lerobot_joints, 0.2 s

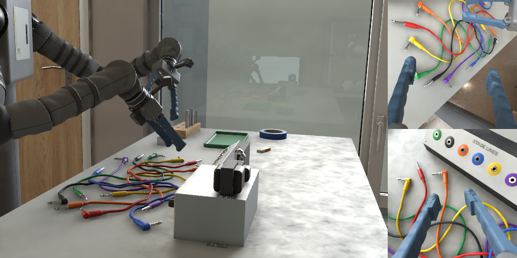R joints 19 46 -22 117 -157 82 -13, 569 -251 104, 59 30 -75, 45 -89 0, 44. L joints 51 18 -41 87 -130 108 -33, 538 -29 177, -16 -69 -71, -70 -42 57, 124. Camera 477 -1558 388, 11 98 -18, 99 -11 2
{"right_j1.pos": 18.6, "right_j2.pos": 46.0, "right_j3.pos": -22.0, "right_j4.pos": 117.4, "right_j5.pos": -157.3, "right_j6.pos": 81.7, "right_j7.pos": -13.4, "right_grip.pos": 35, "left_j1.pos": 51.1, "left_j2.pos": 17.9, "left_j3.pos": -41.1, "left_j4.pos": 86.6, "left_j5.pos": -130.1, "left_j6.pos": 108.3, "left_j7.pos": -33.2, "left_grip.pos": 100}

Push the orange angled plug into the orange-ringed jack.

{"right_j1.pos": 19.1, "right_j2.pos": 42.2, "right_j3.pos": -25.3, "right_j4.pos": 115.1, "right_j5.pos": -161.2, "right_j6.pos": 80.2, "right_j7.pos": -12.2, "right_grip.pos": 11, "left_j1.pos": 51.1, "left_j2.pos": 17.9, "left_j3.pos": -41.1, "left_j4.pos": 86.7, "left_j5.pos": -130.1, "left_j6.pos": 108.3, "left_j7.pos": -33.1, "left_grip.pos": 100}
